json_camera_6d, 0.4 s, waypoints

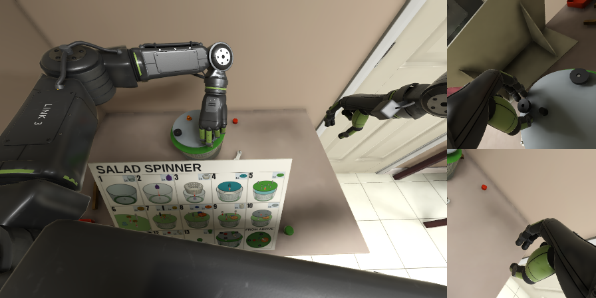R 328 -60 476, 0 56 83, -31 -79 54, 33, tips 15 23 124, 24 71 125, 7 70 125, -10 40 66, -21 39 60. L -45 -42 531, 0 55 84, 14 -83 54, 32, tips 15 -23 124, 24 -70 125, 6 -70 125, -10 -42 60, -21 -39 54. Base. Head 9 56. Camera 559, 0 -56 -83
{"right": {"position": [0.328, -0.060, 0.476], "rotation": [-0.952, 0.255, -0.170, -0.307, -0.787, 0.535], "gripper": 0.033, "thumb": [0.015, 0.023, 0.124], "index": [0.024, 0.071, 0.125], "middle": [0.007, 0.070, 0.125], "ring": [-0.010, 0.040, 0.066], "little": [-0.021, 0.039, 0.060]}, "left": {"position": [-0.045, -0.042, 0.531], "rotation": [-0.990, -0.119, 0.079, 0.143, -0.827, 0.544], "gripper": 0.032, "thumb": [0.015, -0.023, 0.124], "index": [0.024, -0.070, 0.125], "middle": [0.006, -0.070, 0.125], "ring": [-0.010, -0.042, 0.060], "little": [-0.021, -0.039, 0.054]}, "base": [0.000, 0.000, 0.000], "head": [0.150, 0.978]}

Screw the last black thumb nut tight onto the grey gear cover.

{"right": {"position": [0.328, -0.060, 0.476], "rotation": [-0.952, 0.255, -0.170, -0.307, -0.787, 0.535], "gripper": 0.033, "thumb": [0.015, 0.022, 0.124], "index": [0.024, 0.071, 0.125], "middle": [0.007, 0.071, 0.125], "ring": [-0.010, 0.040, 0.066], "little": [-0.021, 0.039, 0.060]}, "left": {"position": [-0.044, -0.042, 0.530], "rotation": [-0.987, 0.135, -0.089, -0.161, -0.823, 0.544], "gripper": 0.032, "thumb": [0.015, -0.023, 0.124], "index": [0.024, -0.070, 0.125], "middle": [0.005, -0.070, 0.125], "ring": [-0.010, -0.041, 0.065], "little": [-0.022, -0.040, 0.058]}, "base": [0.000, 0.000, 0.000], "head": [0.150, 0.978]}
